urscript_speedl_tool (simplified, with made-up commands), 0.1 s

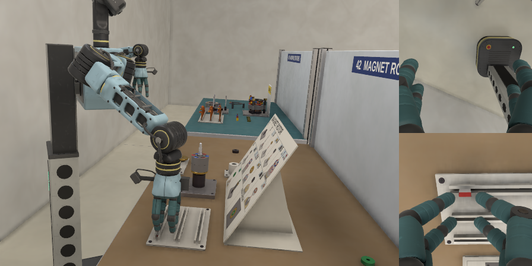R -62 421 791, 0 100 0, 9 0 100, 24, tips 19 -20 131, 19 20 131, -19 19 131, -19 -20 131. L -303 238 1845, 0 100 0, 42 0 -91, 112, tips 19 66 131, 19 -66 131, -19 -66 131, -19 66 131. Base. Camera 1314, 1 23 97, 100 -5 0

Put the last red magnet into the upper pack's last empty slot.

right: speedl(in_tool([-0.004, -0.007, 0.038, 0.00, 0.00, 0.00]), a=5)
right: rq_move(199)
right: set_thumb([0.000, 0.000, 0.000])
right: set_index([0.000, 0.000, 0.000])
right: set_middle([0.000, 0.000, 0.000])
right: set_ring([0.000, 0.000, 0.000])
left: speedl(in_tool([0.000, 0.000, 0.000, 0.00, 0.00, 0.00]), a=5)
left: rq_move(0)
left: set_thumb([0.000, 0.000, 0.000])
left: set_index([0.000, 0.000, 0.000])
left: set_middle([0.000, 0.000, 0.000])
left: set_ring([0.000, 0.000, 0.000])
set_base([0.000, 0.000, 0.00])
